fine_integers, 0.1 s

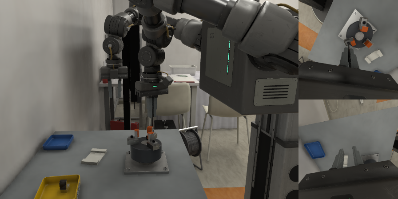R 460 -311 202, 0 0 -100, -100 3 0, 26. L 330 -105 174, 0 0 -100, 95 31 0, 4. Base. Camera 460 784 457, -13 -96 -25, -99 13 0
46028,-31054,20186,21796,-22555,-4,2624,33018,-10510,17380,-18455,-25393,-19,435,0,0,0

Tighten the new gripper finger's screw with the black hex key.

46028,-31052,20200,21797,-22557,-2,2624,32730,-10493,17265,-24984,-19020,-46,0,-4,0,3
